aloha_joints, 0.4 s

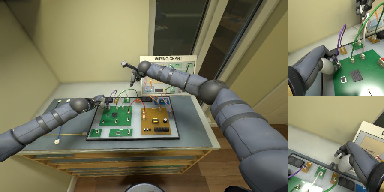R joints 78 15 -83 67 54 -53 72, 709 11 165, 4 37 -93, 100 -9 1, 13, tips 16 27 124, 15 66 125, 6 43 74, -10 40 66, -22 39 60. L joints 52 49 -69 99 36 -45 65, 605 178 69, 11 -30 -95, -99 -1 -11, 0, tips 15 -36 124, 16 -57 126, 7 -45 62, -10 -43 56, -22 -42 51. Torso joints 792. Base. Camera 128 -10 625, 70 -8 -71, -11 -99 0
[0.904, 0.851, -1.210, 1.720, 0.632, -0.791, 1.136, 0.00, 0.015, -0.036, 0.124, 0.016, -0.057, 0.126, 0.007, -0.045, 0.062, -0.010, -0.043, 0.056, -0.022, -0.042, 0.051, 1.369, 0.270, -1.455, 1.167, 0.938, -0.923, 1.257, 0.13, 0.016, 0.027, 0.124, 0.015, 0.066, 0.125, 0.006, 0.043, 0.074, -0.010, 0.040, 0.066, -0.022, 0.039, 0.060, 0.792, 0.000, 0.000, 0.000]

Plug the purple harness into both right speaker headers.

[0.901, 0.849, -1.236, 1.703, 0.606, -0.762, 1.154, 0.00, 0.020, -0.072, 0.105, 0.024, -0.020, 0.104, 0.006, -0.045, 0.063, -0.010, -0.043, 0.056, -0.022, -0.042, 0.051, 1.368, 0.264, -1.455, 1.154, 0.941, -0.920, 1.250, 0.13, 0.016, 0.027, 0.124, 0.016, 0.066, 0.125, 0.006, 0.044, 0.074, -0.010, 0.040, 0.066, -0.021, 0.039, 0.060, 0.792, 0.000, 0.000, 0.000]
